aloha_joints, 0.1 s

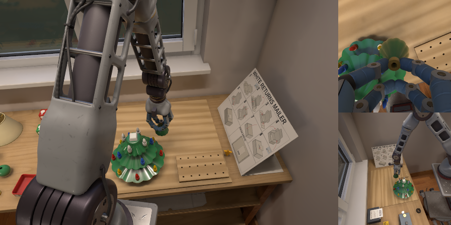R joints 10 39 122 1 18 89, 648 -74 213, 0 1 -100, -17 -99 -1, 11, tips 18 -13 146, 18 13 146, -18 5 146, -18 -5 145. Torso joints 546. Base. Camera 68 -199 908, 68 10 -73, 12 -99 -2
[0.167, 0.688, 2.132, 0.021, 0.320, 1.555, 0.09, 0.018, -0.013, 0.146, 0.018, 0.013, 0.146, -0.018, 0.005, 0.146, -0.018, -0.005, 0.145, 0.546, 0.000, 0.000, 0.000]

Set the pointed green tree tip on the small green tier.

[0.117, 0.565, 2.203, 0.002, 0.378, 1.623, 0.00, 0.018, 0.000, 0.139, 0.018, -0.008, 0.136, -0.018, -0.015, 0.135, -0.018, 0.015, 0.134, 0.546, 0.000, 0.000, 0.000]
